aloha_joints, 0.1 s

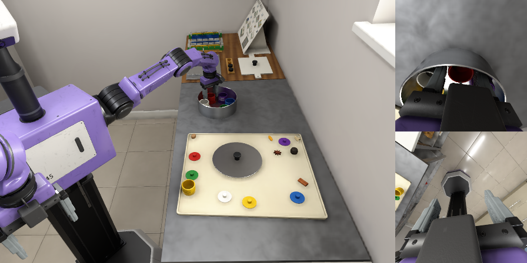R joints 148 39 64 106 97 115 -160, 401 -137 369, 0 0 -100, 0 -100 0, 94. L joints 149 75 -93 49 60 -74 73, 0 827 38, 0 0 -100, 28 96 0, 56. Torso joints 781. Base. Camera 840 -132 857, -54 54 -64, 74 67 -6
[2.593, 1.302, -1.621, 0.864, 1.047, -1.292, 1.269, 0.59, 2.588, 0.684, 1.125, 1.853, 1.692, 2.003, -2.791, 1.00, 0.781, 0.000, 0.000, 0.000]

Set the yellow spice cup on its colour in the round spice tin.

[2.610, 1.238, -1.674, 0.908, 1.088, -1.337, 1.267, 0.59, 2.588, 0.685, 1.124, 1.853, 1.692, 2.003, -2.792, 1.00, 0.782, 0.000, 0.000, 0.000]
